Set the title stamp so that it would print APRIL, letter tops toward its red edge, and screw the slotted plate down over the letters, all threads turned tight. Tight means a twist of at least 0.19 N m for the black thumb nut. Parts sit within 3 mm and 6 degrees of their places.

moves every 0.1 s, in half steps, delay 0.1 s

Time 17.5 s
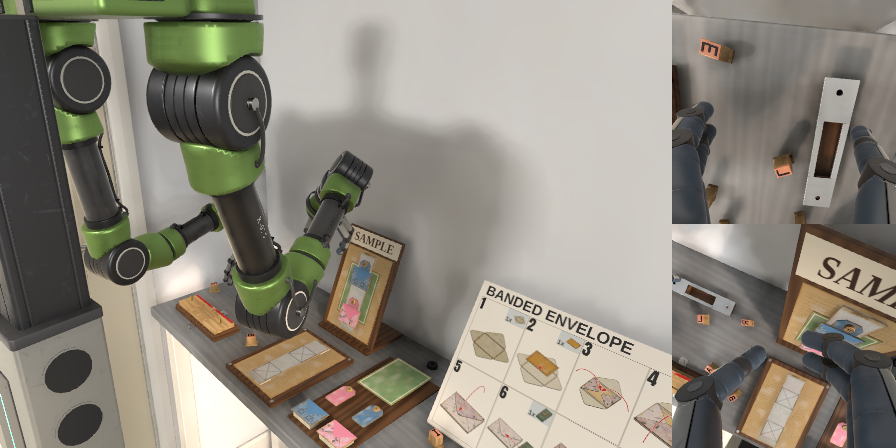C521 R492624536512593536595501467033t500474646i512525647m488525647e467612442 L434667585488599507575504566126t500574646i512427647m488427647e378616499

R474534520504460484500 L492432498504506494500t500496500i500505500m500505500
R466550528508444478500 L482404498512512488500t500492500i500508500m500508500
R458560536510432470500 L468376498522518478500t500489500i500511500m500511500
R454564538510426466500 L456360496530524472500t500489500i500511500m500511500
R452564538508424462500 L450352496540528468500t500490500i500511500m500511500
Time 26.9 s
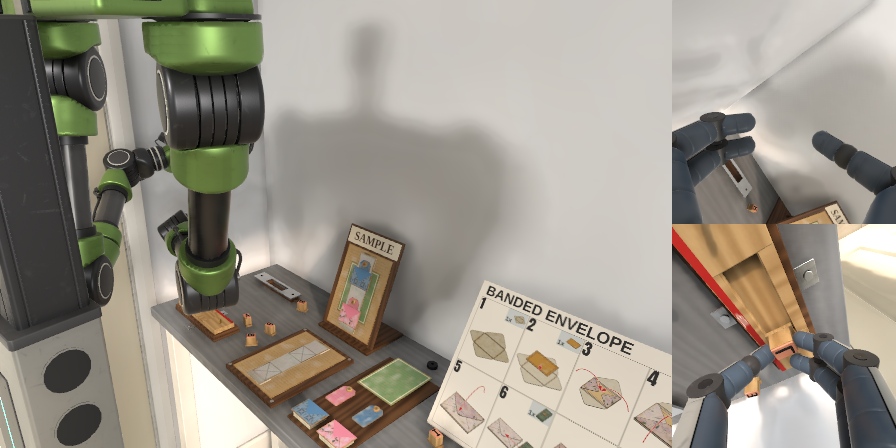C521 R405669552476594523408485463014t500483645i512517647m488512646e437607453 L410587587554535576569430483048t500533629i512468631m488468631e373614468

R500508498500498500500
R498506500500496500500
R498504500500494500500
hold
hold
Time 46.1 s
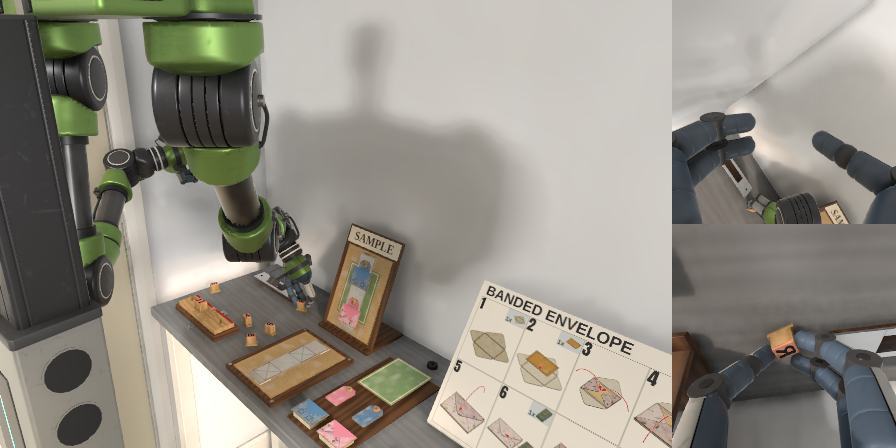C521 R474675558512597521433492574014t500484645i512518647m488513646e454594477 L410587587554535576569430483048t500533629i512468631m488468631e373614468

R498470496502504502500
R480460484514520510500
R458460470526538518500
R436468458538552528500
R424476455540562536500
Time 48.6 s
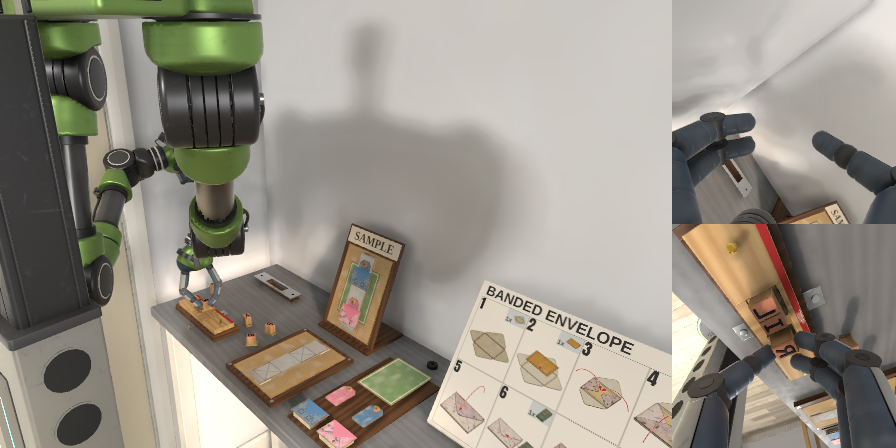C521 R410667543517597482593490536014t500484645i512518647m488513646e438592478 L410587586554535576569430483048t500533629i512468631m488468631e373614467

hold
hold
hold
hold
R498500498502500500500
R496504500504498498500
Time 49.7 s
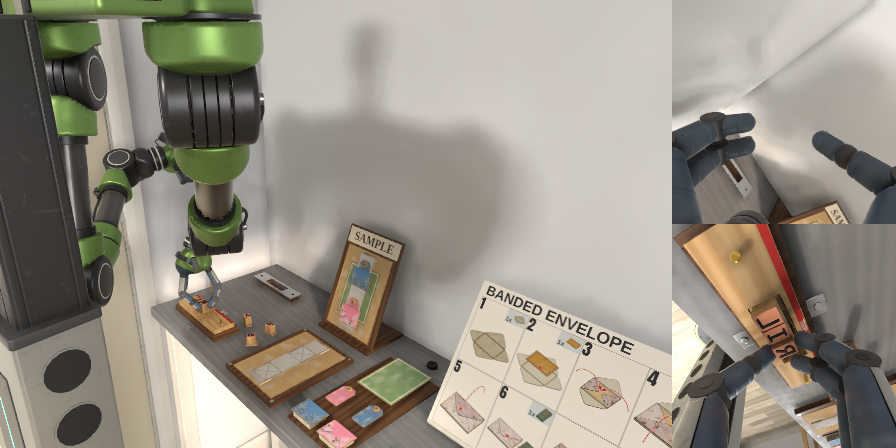C521 R410669544518597484592489537014t500484645i512518647m488513646e437591478 L410587587554535576569430483048t500533629i512468631m488468631e373614468

R498504500502496500500
hold
R498498500500496500500
hold
hold
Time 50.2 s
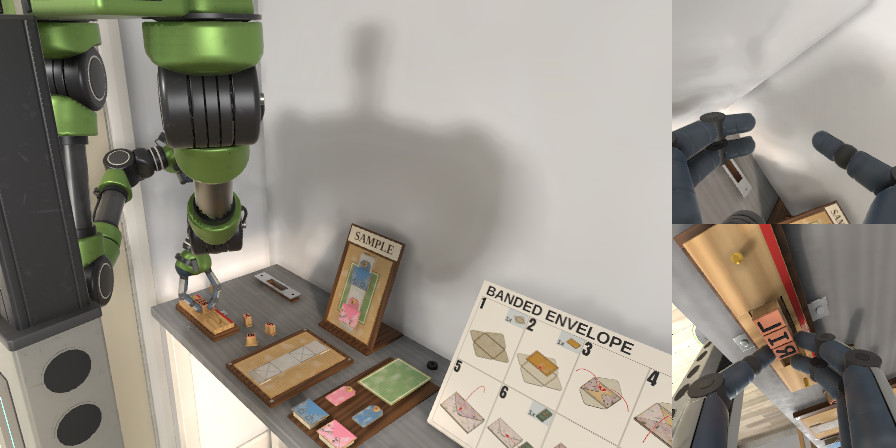C521 R409670544519597485591488540014t500484645i512518647m488513646e437590479 L410587587554535576569430483048t500533629i512468631m488468631e373614468

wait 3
Rt500501500i500497499
Rt500501500i500499500
Rt500498500i500502500m500502500
Rt500497500i500503500m500503500
Rt500496500i500504500m500504500
Ri500502500m500504500
Rt500498500i500500499m500504501
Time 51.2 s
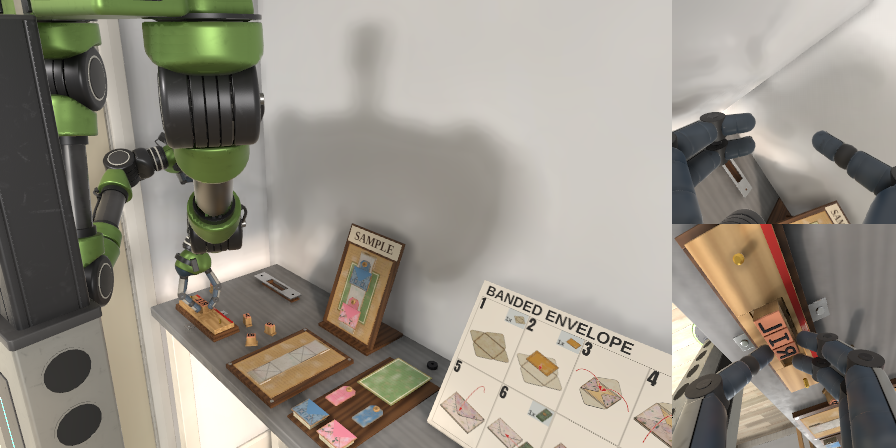C521 R409670544519597485591488540021t500481645i512521647m488516646e437590479 L410587587554535576569430483048t500533629i512468631m488468631e373614468

Rm500504501
Rt500499500i500499500
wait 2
R500496496 L500494496
R500484496e500482502 L500482496e500484502
R500466496e500464502 L500466496e500466502
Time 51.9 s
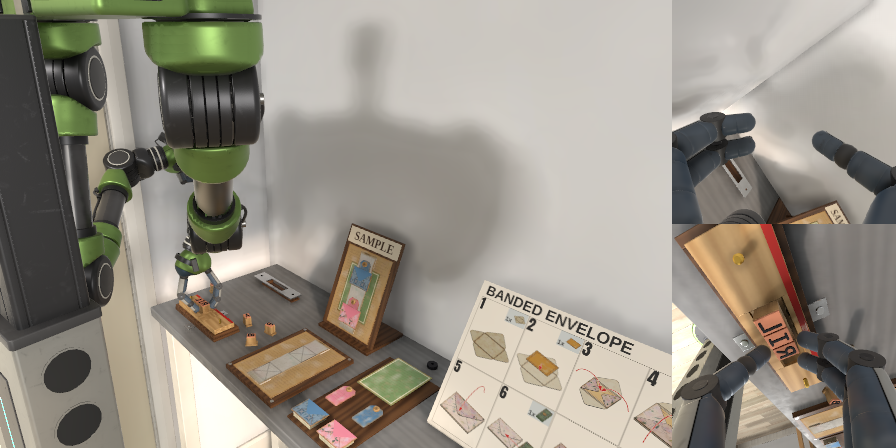C521 R409670544519597485591488540024t500479645i512521647m488520647e437590479 L410587587554535576569430483048t500533629i512468631m488468631e373614468

R500448498e500450502 L500448498e500452504
R500436496e502450498 L500438496e500450508
R500438496e502450498 L500436496e500450508
R500442496e500450500 L500440496e500450506
R500448498e500448502 L500446498e500450504
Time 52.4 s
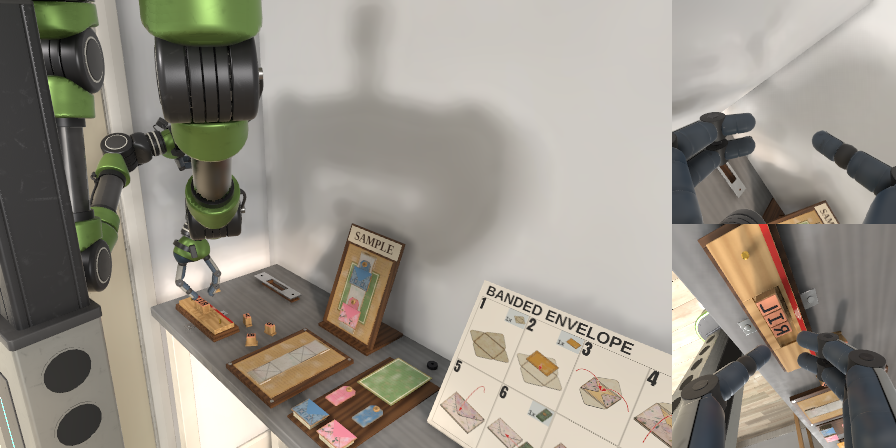C521 R409658544519597485591488540024t500479645i512521647m488520647e437579478 L410575586554535576569430483048t500533629i512468631m488468631e373603468

R500450498e500448502 L500450498e500450502
R500450498e500448502 L500452498e500450502
R502458496e500446504 L500458496e500450496
R502472496e498454506 L500472496e500458494
hold
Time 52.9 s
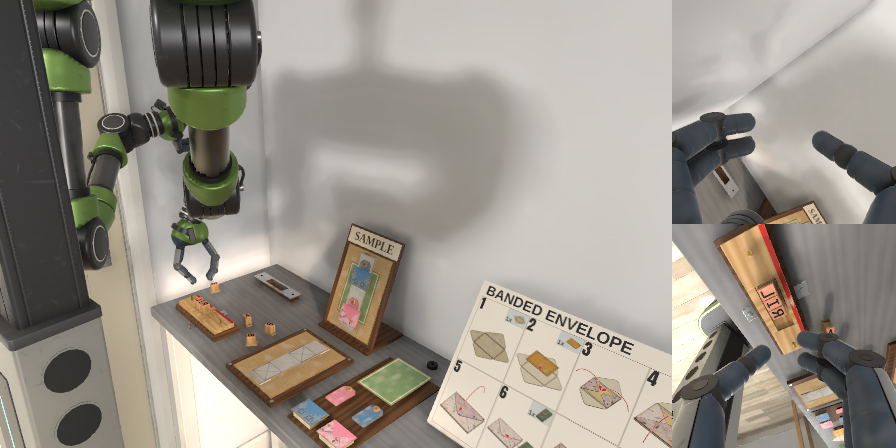C521 R409648544519597485591488540024t500479645i512521647m488520647e437568479 L410565587554535576569430483048t500533629i512468631m488468631e373592468

hold
hold
hold
hold
R508496498506494504500t500499500m500501500
R518496496512484508500t500498500i500502500m500502500
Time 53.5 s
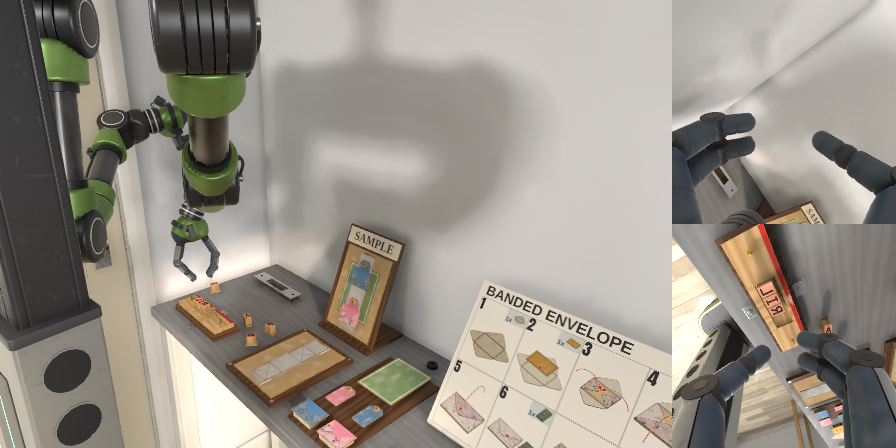C521 R409647544519597485591488540024t500479645i512521647m488520647e437568478 L410564587554535576569430483048t500533629i512468631m488468631e373591468

R538496496522466512500
R556496498532452514500t500498500i500503500m500503500
R570494498540438514500t500498500m500502500
R576494497542430512500t500498500i500502500m500502500
R580496501540426504500
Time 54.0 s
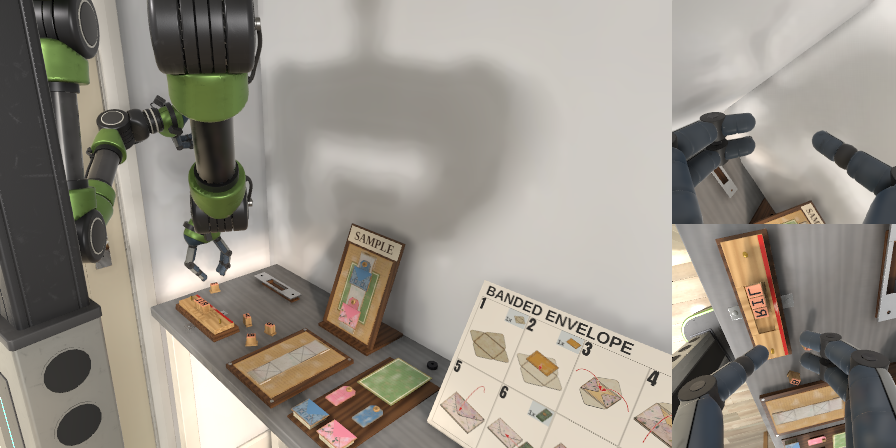C521 R420646545510599511575485564030t500476646i512523647m488523647e445580464 L410564587554535576569430483048t500533629i512468631m488468631e373591468

R582498505536424498500
R582500509530422490500
R582504511524420484500
R582514517518418478500
R582526523514418474500
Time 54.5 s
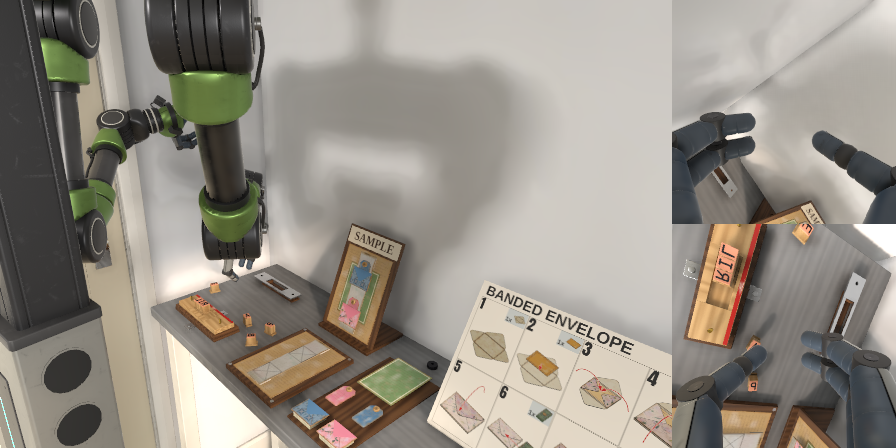C521 R438647548498593537527464590032t500475646i512524647m488524647e451584457 L410564587554535576569430483048t500533629i512468631m488468631e373591468

R578540531512418470500
R574554537510418470500
R570570542508418470500
R566580538504420470500
R554580508492428472500
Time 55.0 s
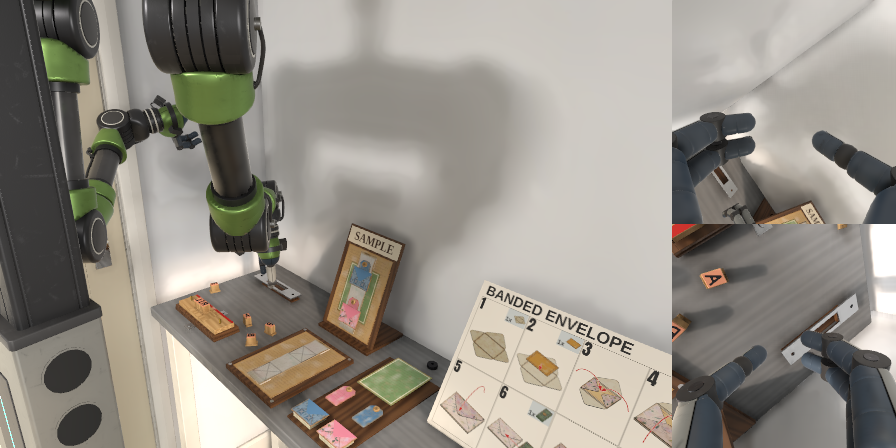C521 R455658556492591541462459583032t500475646i512524647m488524647e453580465 L410564587554535576569430483048t500533629i512468631m488468631e373591468

R538566466478442476500
R509534416462474484500
R483502384454504490500
R469482374452524490500
R465478384458530492500
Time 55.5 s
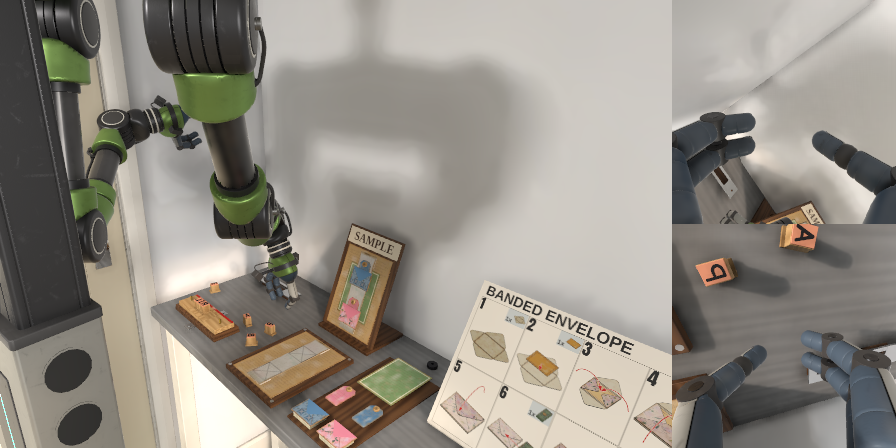C521 R459668543495598518437483576032t500475646i512524647m488524647e452580464 L410564587554535576569430483048t500533629i512468631m488468631e373591468

R475492418470524494500
R486508450482514496500
R494512478
R498506492496504500500
R498500496498502500500
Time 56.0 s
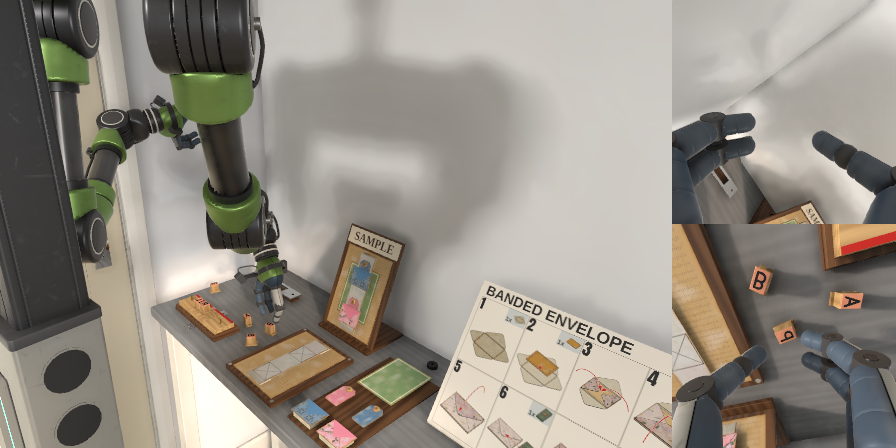C521 R455668529500600501447500585032t500475646i512524647m488524647e451581463 L410564587554535576569430483048t500533629i512468631m488468631e373591468

hold
hold
hold
R502508500
R502518502t500501500i500498500m500499500
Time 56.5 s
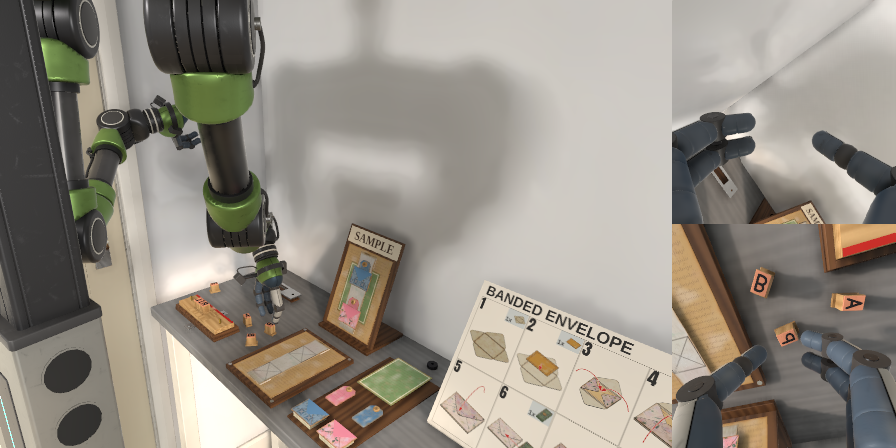C521 R455668529500600500448500585032t500475646i512524647m488524647e451580464 L410564587554535576569430483048t500533629i512468631m488468631e373591468

R502528504i500499500
R502534502
R500530502t500504499i500497499m500497499
R500526498t500501500i500499500m500499500
Ri500499500
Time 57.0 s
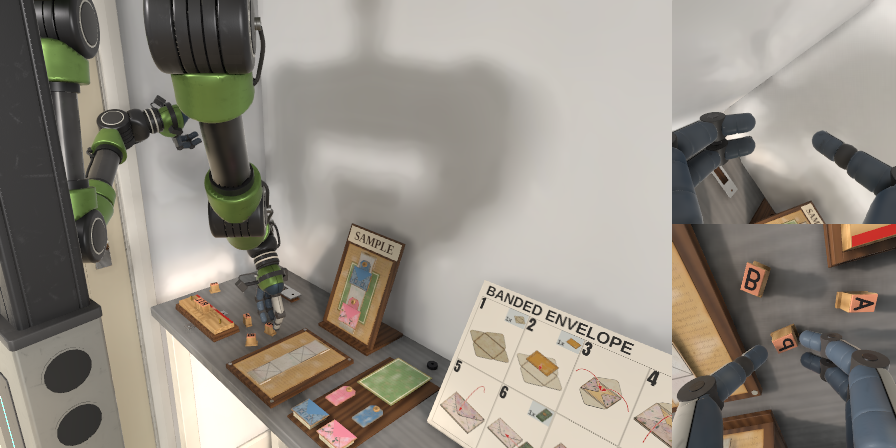C521 R455674530500600500448500585028t500477645i512522647m488522646e450577470 L410564587554535576569430483048t500533629i512468631m488468631e373591468

R500506496
hold
Rt500504500i500496500m500496500
Rt500505500i500495500m500495500
Rt500505500i500495500m500495500
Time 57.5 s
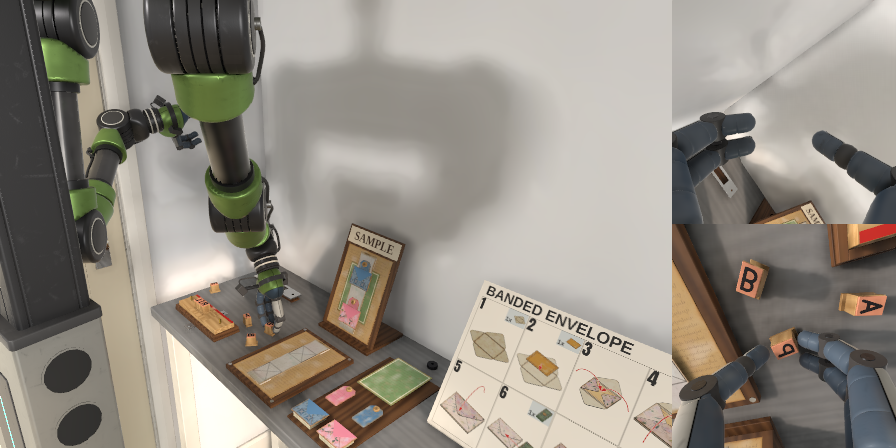C521 R455676530500600500448500585023t500480645i512519647m488520647e450576470 L410564587554535576569430483048t500533629i512468631m488468631e373591468

Rt500505500i500495500m500495500
Rt500502500i500498500m500499500
Rt500503499i500497499m500498499
hold
Rt500504498i500495498m500497499
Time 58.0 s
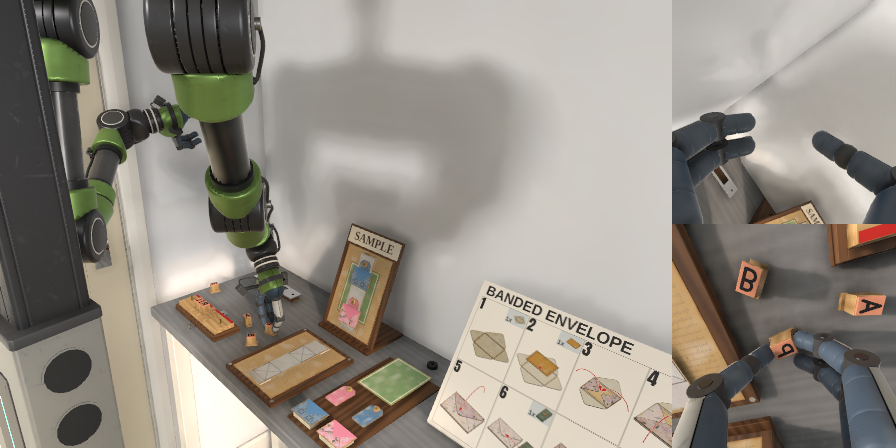C521 R455675530500600500448500585016t500483645i512517647m488515646e450576470 L410564587554535576569430483048t500533629i512468631m488468631e373591468

Rt500504499
hold
hold
R500484498
R498468498502502500500
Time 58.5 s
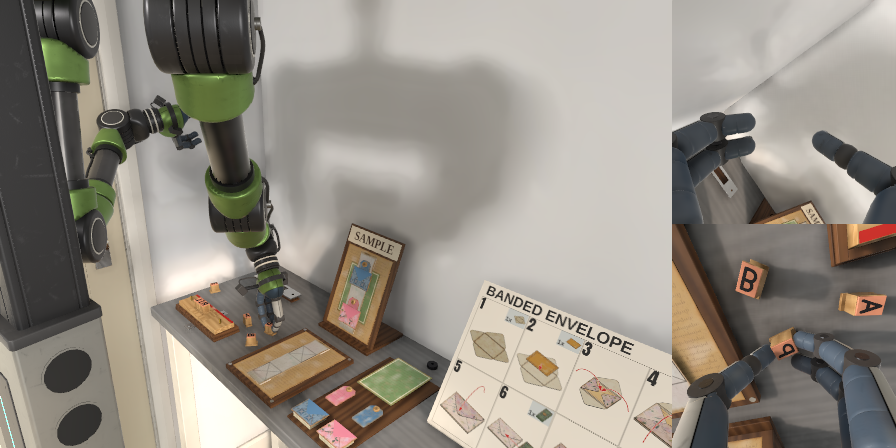C521 R455675530500600500448500585014t500484645i512517647m488513645e450576470 L410564587554535576569430483048t500533629i512468631m488468631e373591468

R482456500510522502500
R462454502518546506500
R446458506524566510500
R438464506526578514500
R434470508522584516500
